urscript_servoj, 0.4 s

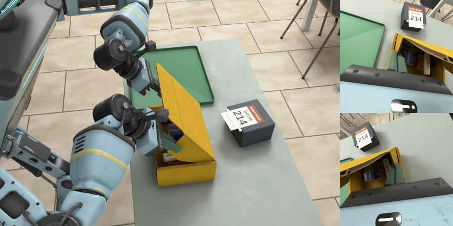R joints 104 37 -81 126 39 -85 77, 527 -92 163, 68 15 -72, 19 -98 -3, 2. L joints 114 30 -94 132 44 -105 113, 475 122 159, 67 16 -73, 27 -96 3, 2. Torso joints 394. Base. Camera 565 -680 916, -6 68 -73, 100 9 0
servoj([1.8129, 0.6430, -1.4175, 2.1964, 0.6745, -1.4778, 1.3447]) # right
rq_move(251) # right
servoj([1.9951, 0.5294, -1.6341, 2.2957, 0.7683, -1.8398, 1.9737]) # left
rq_move(251) # left
set_torso([0.394])
set_base([0.000, 0.000, 0.0000])

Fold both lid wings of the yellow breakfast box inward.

servoj([1.6373, 0.7085, -1.5609, 2.3176, 0.1057, -1.4180, 1.5138]) # right
rq_move(254) # right
servoj([1.9897, 0.3919, -1.9640, 2.3412, 0.4035, -1.9936, 2.2276]) # left
rq_move(254) # left
